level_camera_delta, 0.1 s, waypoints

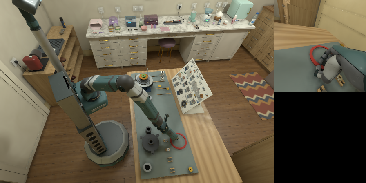R 270 1030 389, 25 94 23, 66 0 -75, 0, tips 18 34 107, 20 54 108, 6 44 67. Base. Camera 1921, 0 78 63, 100 0 0

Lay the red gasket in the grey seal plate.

R500496500500500500499t500504497i501493497m500500498 B500500499
